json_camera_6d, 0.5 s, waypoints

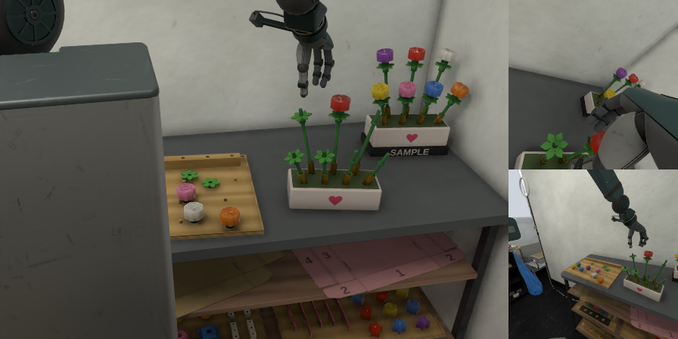R 118 -172 1068, -2 86 52, 55 -42 72, 50, tips 15 14 124, 24 79 125, 6 80 125. Base. Camera 669, 2 -86 -51
{"arm": {"position": [0.118, -0.172, 1.068], "rotation": [-0.834, -0.298, 0.464, 0.551, -0.423, 0.719], "gripper": 0.050, "thumb": [0.015, 0.014, 0.124], "index": [0.024, 0.079, 0.125], "middle": [0.006, 0.080, 0.125]}, "base": [0.000, 0.000, 0.000]}

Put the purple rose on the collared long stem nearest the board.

{"arm": {"position": [-0.062, -0.091, 1.080], "rotation": [-0.944, -0.184, 0.275, 0.331, -0.478, 0.814], "gripper": 0.050, "thumb": [0.015, 0.014, 0.124], "index": [0.024, 0.079, 0.125], "middle": [0.006, 0.079, 0.125]}, "base": [0.000, 0.000, 0.000]}
